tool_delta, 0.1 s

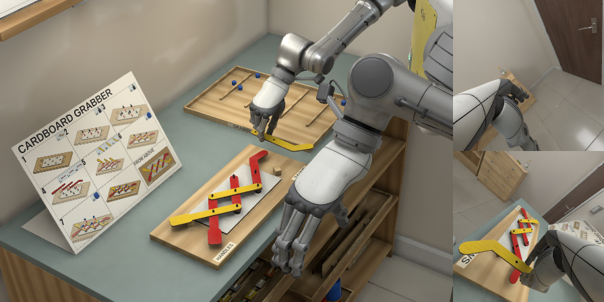R 65 1057 1560, -12 99 6, -63 -3 -77, 8, tips 16 34 134, 17 67 135, 7 48 68, -11 46 60. L 94 679 742, 0 100 0, 72 0 70, 104, tips 9 10 133, 25 -112 135, 6 -113 135, -11 -113 131. Base. Camera 1159, -2 58 82, 100 4 0

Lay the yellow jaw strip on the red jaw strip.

R503519500498502480492t501511497i502491497m500500500r500499500 L500500500 B500500500
